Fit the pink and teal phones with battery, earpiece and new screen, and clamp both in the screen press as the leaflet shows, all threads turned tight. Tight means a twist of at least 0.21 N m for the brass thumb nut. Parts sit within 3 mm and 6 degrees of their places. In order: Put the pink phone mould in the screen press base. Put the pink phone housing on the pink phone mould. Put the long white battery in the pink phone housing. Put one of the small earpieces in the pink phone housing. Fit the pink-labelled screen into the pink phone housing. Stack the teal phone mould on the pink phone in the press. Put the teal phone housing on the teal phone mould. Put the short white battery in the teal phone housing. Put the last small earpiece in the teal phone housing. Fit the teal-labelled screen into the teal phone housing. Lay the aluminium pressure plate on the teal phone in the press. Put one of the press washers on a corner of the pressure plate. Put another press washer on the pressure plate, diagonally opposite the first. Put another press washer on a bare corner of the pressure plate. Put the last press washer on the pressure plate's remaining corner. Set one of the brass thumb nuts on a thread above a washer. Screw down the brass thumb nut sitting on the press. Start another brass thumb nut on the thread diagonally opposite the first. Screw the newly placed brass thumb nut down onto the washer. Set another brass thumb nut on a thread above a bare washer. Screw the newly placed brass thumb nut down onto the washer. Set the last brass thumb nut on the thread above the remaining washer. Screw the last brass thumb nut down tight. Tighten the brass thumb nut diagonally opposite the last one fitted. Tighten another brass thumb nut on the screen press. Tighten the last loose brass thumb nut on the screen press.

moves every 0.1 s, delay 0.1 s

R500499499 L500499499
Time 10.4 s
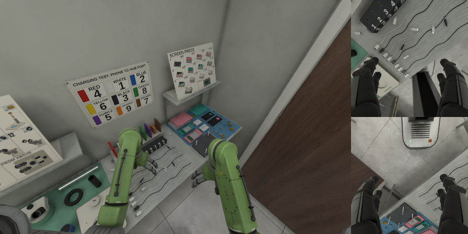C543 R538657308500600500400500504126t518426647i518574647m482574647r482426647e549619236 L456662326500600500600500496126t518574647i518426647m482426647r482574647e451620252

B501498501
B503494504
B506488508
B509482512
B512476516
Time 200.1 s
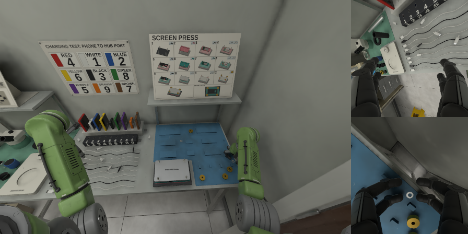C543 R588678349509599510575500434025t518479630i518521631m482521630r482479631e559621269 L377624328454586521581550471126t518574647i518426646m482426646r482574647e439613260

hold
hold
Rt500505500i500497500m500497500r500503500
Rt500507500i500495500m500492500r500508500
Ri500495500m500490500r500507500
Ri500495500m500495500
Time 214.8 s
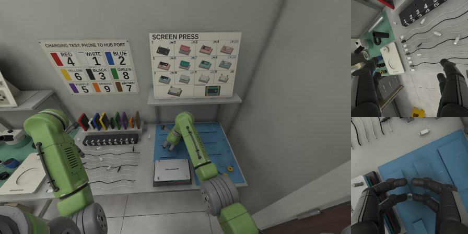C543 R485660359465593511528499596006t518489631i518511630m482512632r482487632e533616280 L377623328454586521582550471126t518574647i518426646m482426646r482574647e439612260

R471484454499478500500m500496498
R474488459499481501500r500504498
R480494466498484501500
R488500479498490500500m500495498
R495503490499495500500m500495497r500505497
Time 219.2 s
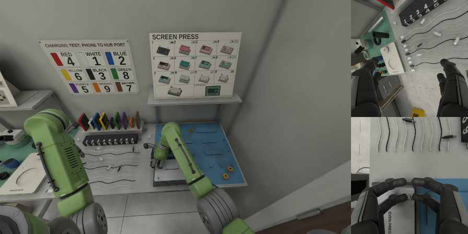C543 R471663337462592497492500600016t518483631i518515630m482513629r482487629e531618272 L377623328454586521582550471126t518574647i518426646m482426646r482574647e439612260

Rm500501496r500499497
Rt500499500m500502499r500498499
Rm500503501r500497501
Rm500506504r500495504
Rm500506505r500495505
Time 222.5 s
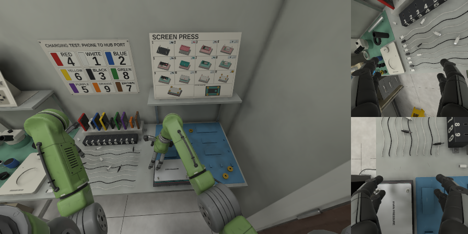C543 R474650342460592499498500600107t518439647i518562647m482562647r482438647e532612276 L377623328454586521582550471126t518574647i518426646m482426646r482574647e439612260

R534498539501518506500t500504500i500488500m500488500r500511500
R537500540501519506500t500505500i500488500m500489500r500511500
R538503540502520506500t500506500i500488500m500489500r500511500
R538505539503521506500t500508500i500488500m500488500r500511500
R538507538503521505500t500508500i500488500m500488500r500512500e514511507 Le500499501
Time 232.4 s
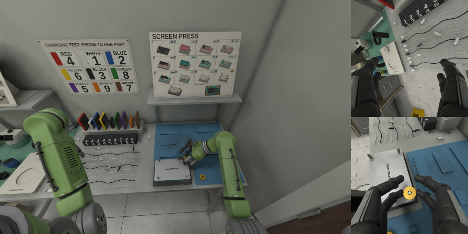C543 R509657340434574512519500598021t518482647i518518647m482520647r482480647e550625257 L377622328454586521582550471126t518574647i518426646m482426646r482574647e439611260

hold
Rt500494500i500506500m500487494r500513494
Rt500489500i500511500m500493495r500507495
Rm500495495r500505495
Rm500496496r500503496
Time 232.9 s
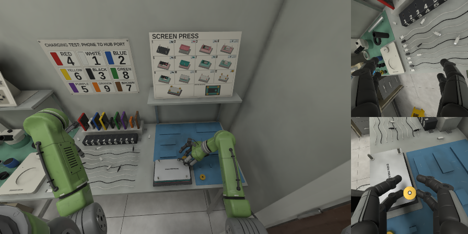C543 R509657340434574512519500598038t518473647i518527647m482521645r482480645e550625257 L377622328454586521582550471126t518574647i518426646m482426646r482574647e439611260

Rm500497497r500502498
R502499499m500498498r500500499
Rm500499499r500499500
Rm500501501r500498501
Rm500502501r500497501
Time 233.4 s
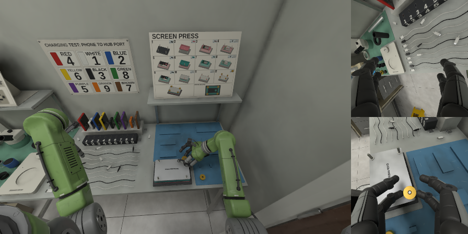C543 R509657340434574512519500598042t518471647i518529647m482522644r482478644e550625257 L377622328454586521581550471126t518574647i518426646m482426646r482574647e439611260

Rm500503502r500495502
Rm500505502r500494502
R500498499m500505502
R500496499m500504501
R500494499
R501491499
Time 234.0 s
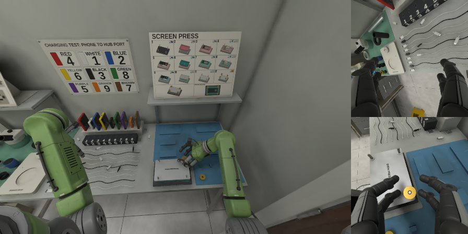C543 R509656340434574512519500598042t518471647i518529647m482528646r482472646e550624257 L377622328454586521581550471126t518574647i518426646m482426646r482574647e439611260

R501489499500497500500m500501500
R500490500500492498500
R500493502500483496500
R499496503500474494500
R499498503501467493500
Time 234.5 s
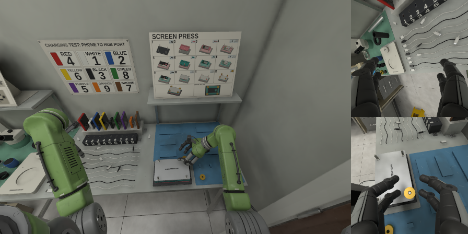C543 R509652341436577501501500600042t518471647i518529647m482529646r482471646e549619267 L377622328454586521581550471126t518574647i518426646m482426646r482574647e439611260

R499499502502464493500
R499498502502464493500
R498498501503464493500e487469534 Le500501500
R498498500505463493500
R499499499505463494500
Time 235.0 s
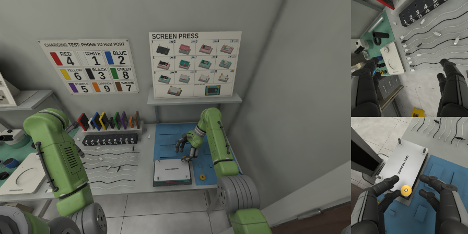C543 R509653341457584468440500580042t518471647i518529647m482529646r482471646e543605285 L377623328454586521581551471126t518574647i518426646m482426646r482574647e439612260

R499498499505464495500
R499497499506464496500
R500498498507464497500
R500498498507464498500
R500498498506464499500
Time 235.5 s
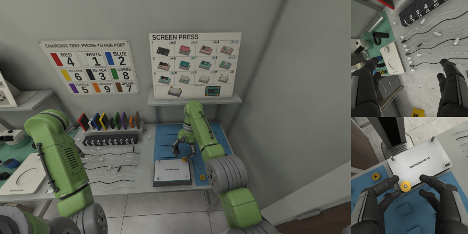C543 R509653340489591459403500525042t518471647i518529647m482529646r482471646e535595291 L377623328454586521581550471126t518574647i518426646m482426646r482574647e439612259

R500498497506463500500
R500498497506463500500
R501498497506463501500
R501498497506463502500
R502498497505463503500
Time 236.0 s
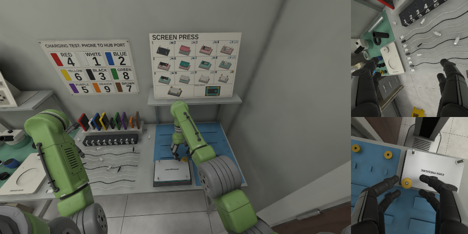C543 R510652340513595471409500459042t518471647i518529647m482529646r482471646e530597285 L377623328454586521582550471126t518574647i518426646m482426646r482574647e439612260

R502498496504463503500
R502499496504464504500
R502499497503464504500e503516483
R502499497503463505500e504512484
R502499498502463505500
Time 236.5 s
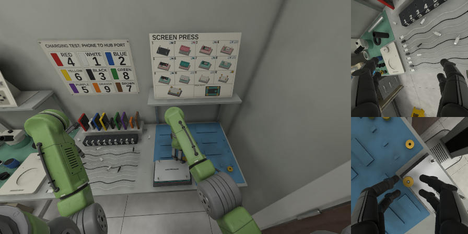C543 R510651340520597490454500411042t518471647i518529647m482529646r482471646e531605276 L377623328454586521582550471126t518574647i518426646m482426646r482574647e439612260

R503499498501463505500e507512486
R503499498500463505500
R503499498500463506500e507510489
R502500498499463506500
R502499499499463505500e506506494
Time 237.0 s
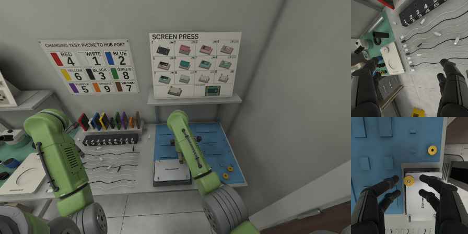C543 R511650339512599502520500402042t518471647i518529647m482529646r482471646e535611270 L377622328454586521582550471126t518574647i518426646m482426646r482574647e439612260

R503501499498463505500
R503500500497463505500
R502502500496465504500
R501504500497470503500
R501507500498479502500
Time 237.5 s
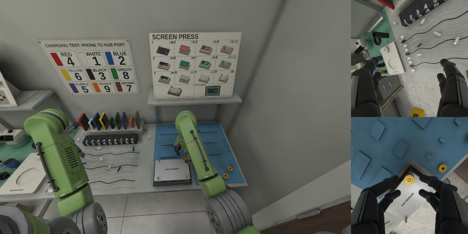C543 R512652340502600502576500434042t518471647i518529647m482529646r482471646e537614270 L377623328454586521582550471126t518574647i518426646m482426646r482574647e439612260

R501508500499489501500
R501506499499495501500
R501503499
R501501499
hold
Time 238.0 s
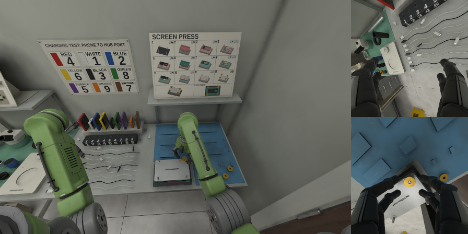C543 R512655340500600500585500447042t518471647i518529647m482529646r482471646e537616271 L377623328454586521582550471126t518574647i518426646m482426646r482574647e439612260

hold
hold
R501502499t500506500i500494500m500495500r500505500
R501505499t500510500i500490500m500490500
R501508499t500505500i500495500m500495500
R501509499t500505500i500495500m500495500r500505500e501504499
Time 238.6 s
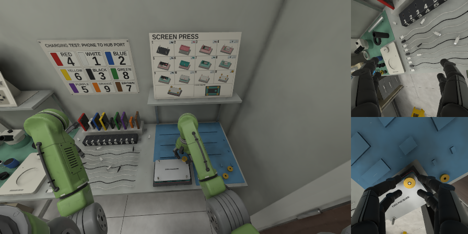C543 R512657340500600500585500447028t518479647i518522647m482522646r482476646e537617271 L377623328454586521582550471126t518574647i518426646m482426646r482574647e439612260

R501508499i500497500m500497500r500505500e501502498
R500506498t500501500i500499500m500499500r500501500
R500503498t500506498i500491497m500492498r500508498
Rt500501500i500499500m500499500r500502500
Rt500504498i500494498m500494498r500506498
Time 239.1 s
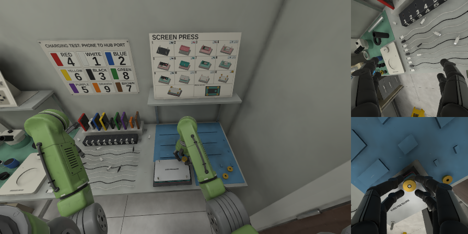C543 R511660340500600500585500447017t518483646i518516645m482517646r482483646e537618270 L377623328454586521582550471126t518574647i518426646m482426646r482574647e439612260

Rt500498501i500503501m500502501r500498501
Rt500501501i500499501m500499501r500501501
R501500499500501500500t500502501i500498501m500498501r500502501
R501500499500503500500t500504501m500496501
R501499499500507500500t500505500i500495500m500495500r500505500
R501499499500514500500t500504500i500496500m500496500r500504500
R501500499500532500500t500503499i500496499m500496499r500504499
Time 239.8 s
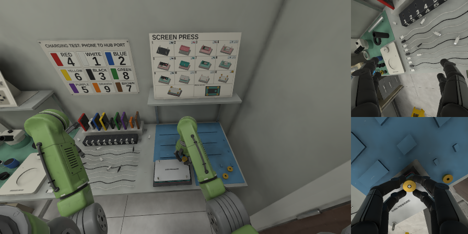C543 R512660340500600500581500441010t518487647i518513646m482513647r482486646e537618270 L377623328454586521582550471126t518574647i518426646m482426646r482574647e439612260

R501499499501550500500t500507497i500491496m500490496r500509496
R501499499501558500500t500509496i500488495m500488495r500511495
R500499499500560500500t500509496i500489495m500487494r500511495
R500498499500560500500t500509496i500489495m500487494r500512495
R501498499500560500500r500512495e500493500
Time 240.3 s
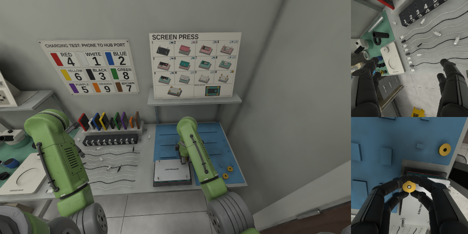C543 R512660340500600500500500400001t519491646i518508645m482508645r482491645e538612269 L377623328454586521582550471126t518574647i518426646m482426646r482574647e439612260

R501498499500560500500i500489495
R501498500500560500500i500490496r500510496e500498501
R501498499500560500500t499505498i500492497m500490496r500509497e500501501
R501498499500560500500i500493497m500491496r500507497e500500501
R501499499500560500500t499504499i500494498m500492497r500507498e500498501
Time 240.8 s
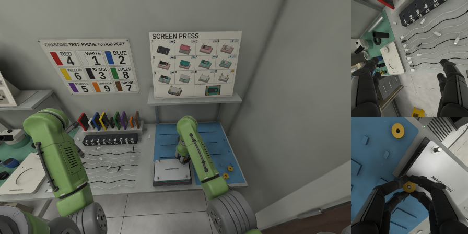C543 R511659340500600500411500453000t519493645i518507645m482508645r482492645e538610268 L377622328454586521581550471126t518574647i518426646m482426646r482574647e439611260

R502499499500561500500t499503499i500496498m500494497r500505498e500498501
R502499499500561500500t499502499i500497499m500495498r500503499e500499501
R501499499500560500500t499501500i500498500m500496499r500502500e500501501
R501499499500560500500t499500500i500499500m500497499r500501500e500501501
R501499498500560500500t499499500i500499500m500498499r500501500e500500500
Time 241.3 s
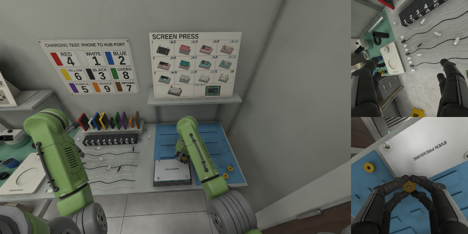C543 R511659340500600500418500558000t519492646i518508646m482510646r482491646e538610269 L377622328454586521582550471126t518574647i518426646m482426646r482574647e439612260

R501499498500560500500t499499500i500501500m500498499r500500499e500501500
R501499498500560500500m500498499r500499500e500503501 Le500500501
R501499498500560500500
R501499499500560500500m500499499
R501500499500560500500
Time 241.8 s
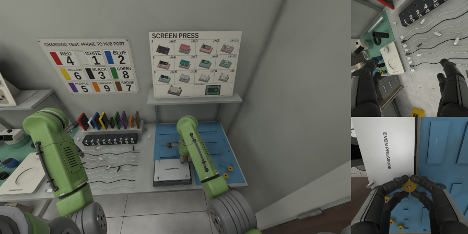C543 R512659340500600500514500599002t519491646i518509646m482511646r482490646e538608268 L377622328454586521582550471126t518574647i518426646m482426646r482574647e439611260

R501500498501560500500m500498499
R501499498501561500500t499501500i500499499m500496499r500501499
R501499498500561500500i500497499m500495499r500502499
R500499498500560500500t499502500
R500499498500556500500t499501500i500498500m500496499
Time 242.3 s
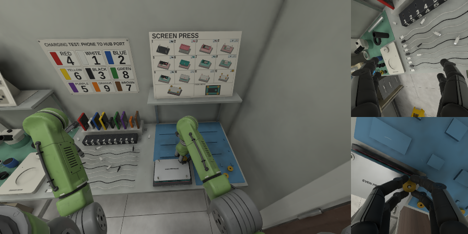C543 R512659340500600500595500532001t519491646i518509645m482510646r482491645e538604267 L377622328454586521582550471126t518574647i518426646m482426646r482574647e439611260

R500499499500536500500i500499500m500497499r500501500
R500499499500514500500t499500500m500498499r500500501
Rt499499500i500501500
Rm500499499
Rr500499500
R501500499500499500500t499498500i500501500m500500499r500498500e500506501 Le500499501
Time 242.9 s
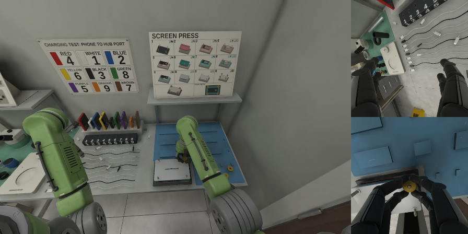C543 R511659340500600500600500490003t519491646i518510646m482511646r482491646e538604268 L377622328454586521581550471126t518574647i518426646m482426646r482574647e439611260

R501500499500497500500t499495500i500504500m500503500r500495500e500507501
R500499499500493500500t500494501i500506501m500505501r500494501e500509501 Le500499501
R500499499500486500500t500495501i500506501m500505501r500494501e499512502 Le500499500
R501500499500469500500i500505501
R501500499500452500500i500502500e500514502 Le499500500
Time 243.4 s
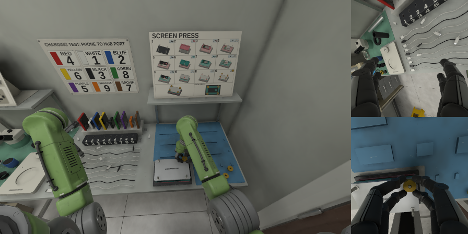C543 R511659340500600500600500507014t519485647i518515647m482515647r482485647e538609268 L377622328454586521582550471126t518574647i518426646m482426646r482574647e439611260

R501499499500444501500
R501499499500443501500
R501500499500443500500
R501500499500443500500
R501500499500442500500
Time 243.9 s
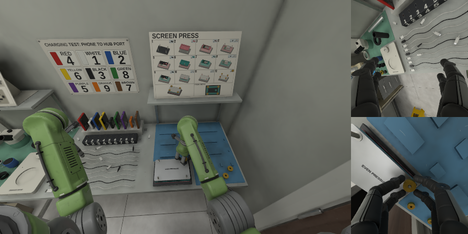C543 R512659340500600500547500588016t519484647i518516646m482516647r482484647e538615269 L377622328454586521582550471126t518574647i518426646m482426646r482574647e439611260

R501499499500442500500
R500500499500443500500
R500500499500443500500
R501499499500442500500e500502503
R501499499500442500500e500496500 Le500500500
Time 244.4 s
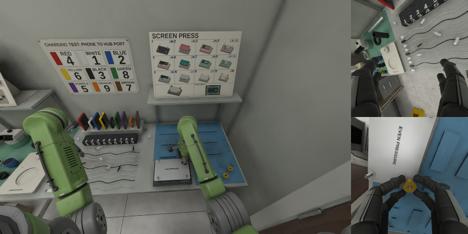C543 R512659340500600500447500585016t519484647i518516646m482516647r482484647e537618270 L377622328454586521582550471126t518574647i518426646m482426646r482574647e439611260

R501500499500443500500
R501500499500443500500
R501500499500442500500
R500500499500442500500
R500499499500443500500
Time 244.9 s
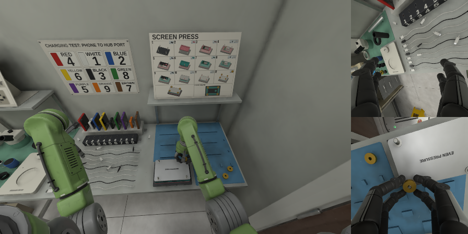C543 R512660340500600500400500496016t519484647i518516646m482516647r482484647e537621271 L377623328454586521581550471126t518574647i518426646m482426646r482574647e439612260

R501499499500443500500
R501499499500442500500
R501500499500442500500
R500500499500443500500
R500499499500443500500
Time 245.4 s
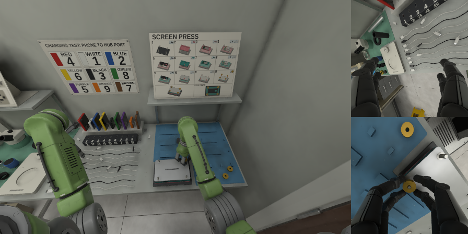C543 R512660340500600500454500411016t519484647i518516646m482516647r482484647e537625272 L377623328454586521582550471126t518574647i518426646m482426646r482574647e439612260

R501499499500443500500
R501499499500442500500
R501500499500442500500
R501500499500443500500
R501499499500443500500
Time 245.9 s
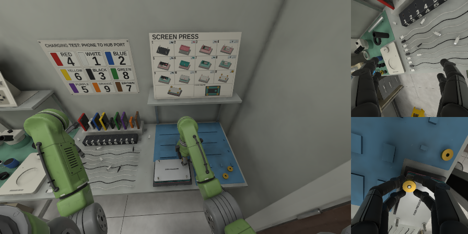C543 R512660340500600500554500416016t519484647i518516646m482516647r482484647e536626272 L377623328454586521582550471126t518574647i518426646m482426646r482574647e439612260

R501499499500446501500
R501499499500465501500
hold
hold
R500500499
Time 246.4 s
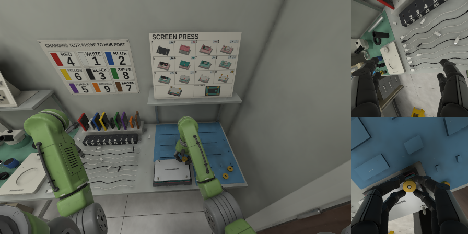C543 R512660340500600500593500463016t519484647i518516646m482516647r482484647e537625272 L377623328454586521582550471126t518574647i518426646m482426646r482574647e439612260

hold
hold
R501499499501501500500t500504500i500497500m500496500r500503500
R501499499501503500500t500505500i500495500m500495500r500505500
R501500499500507500500r500505500
R501500499500514500500t500504498i500496498m500495498r500505498
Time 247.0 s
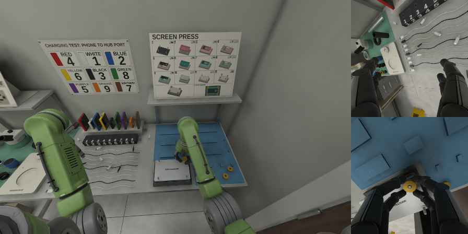C543 R511660340500600500592500460010t519488647i518513647m482513647r482487647e537626272 L377623328454586521582550471126t518574647i518426646m482426646r482574647e439612260

R501500499500531500500t500501500i500498500m500499500r500502500
R501499499500548500500t500500499m500499500
R501499499500556500500
R501499499500557500500
R501499499500557500500t500501500
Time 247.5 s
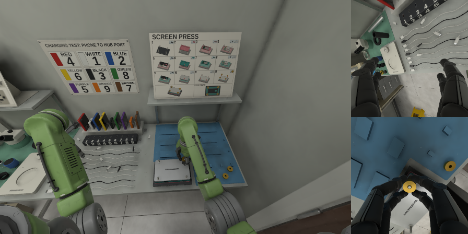C543 R512660340500600500542500409006t519488646i518511646m482512647r482489647e537621271 L377623328454586521582550471126t518574647i518426646m482426646r482574647e439612260

R500500499500558500500
R500500499500558500500
R501499499500557500500
R501499499500557500500
R501500499500557500500m500498499r500500499
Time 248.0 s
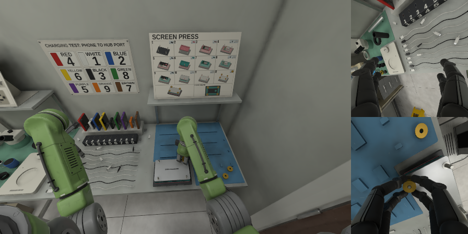C543 R511660340500600500442500419006t519489647i518511647m482512647r482489647e538615269 L377623328454586521581550471126t518574647i518426646m482426646r482574647e439612260

R501500499500558500500t499501500
R501499499500558500500
R501499499501557500500e500494499
R501499499501557500500e500499500
R500499499500558500500e500502501
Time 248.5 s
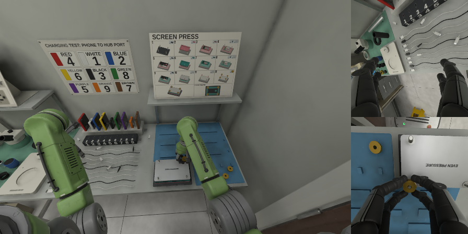C543 R512660340500600500400500510006t518489647i518511647m482511647r482489646e538611268 L377622328454586521582550471126t518574647i518426646m482426646r482574647e439612260

R500499499500558500500e500501501
R501499499500558500500m500498499e500500501
R501500499500557500500t500502499e500500500
R501500499500557500500r500500501e500500500
R501499499500558500500t501502499e500501500
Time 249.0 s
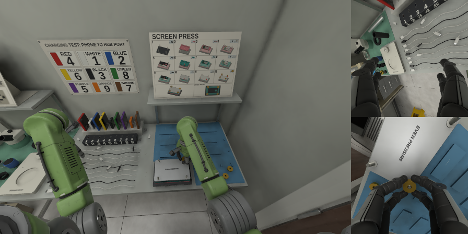C543 R512660340500600500459501591006t518489647i518511647m482511647r482489646e538611269 L377622328454586521582550471126t518574647i518426646m482426646r482574647e439611260

R501499499501558500500e500500500
R501500499501558500500e500500499
R501500499500558500500t500501500e500501500
R501499499500557500500e500500501
R501499499500557500500e500500500
